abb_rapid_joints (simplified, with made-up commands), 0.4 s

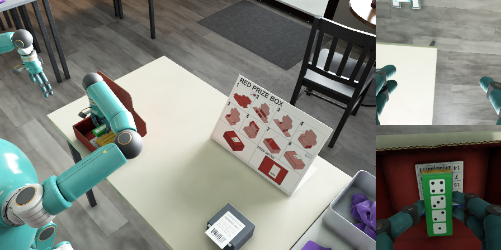R joints 131 44 -71 96 103 -97 -8, 482 -1 899, 1 0 -100, 0 100 0, 30, tips 0 -24 145, 12 24 147, -12 24 146. L joints 125 105 -64 119 116 -105 -42, 401 341 957, 0 1 -100, 0 100 1, 116, tips 0 67 145, 12 -66 147, -12 -66 147. Torso joints 307. Base. Camera 37 -922 1913, 50 49 -72, 71 -70 2
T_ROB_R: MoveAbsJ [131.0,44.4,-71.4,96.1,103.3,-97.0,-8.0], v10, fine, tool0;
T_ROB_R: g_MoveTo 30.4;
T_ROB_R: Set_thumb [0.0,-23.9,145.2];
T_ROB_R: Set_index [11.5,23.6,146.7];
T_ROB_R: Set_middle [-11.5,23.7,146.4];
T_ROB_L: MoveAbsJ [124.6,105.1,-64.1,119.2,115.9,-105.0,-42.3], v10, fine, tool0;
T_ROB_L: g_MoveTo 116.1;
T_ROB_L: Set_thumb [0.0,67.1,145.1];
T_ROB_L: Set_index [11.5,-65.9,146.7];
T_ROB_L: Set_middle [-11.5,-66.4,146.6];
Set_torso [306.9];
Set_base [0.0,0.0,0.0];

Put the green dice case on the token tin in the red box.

T_ROB_R: MoveAbsJ [126.1,43.6,-73.9,97.7,98.6,-92.8,-8.0], v150, fine, tool0;
T_ROB_R: g_MoveTo 15.7;
T_ROB_R: Set_thumb [0.0,-6.9,139.5];
T_ROB_R: Set_index [11.5,8.8,142.6];
T_ROB_R: Set_middle [-11.5,9.8,142.5];
T_ROB_L: MoveAbsJ [124.4,105.2,-64.2,119.2,115.8,-104.8,-42.3], v10, fine, tool0;
T_ROB_L: Set_thumb [0.0,67.2,145.1];
T_ROB_L: Set_index [11.5,-65.5,146.4];
T_ROB_L: Set_middle [-11.5,-66.8,146.4];
Set_torso [308.4];
Set_base [0.0,0.2,0.0];
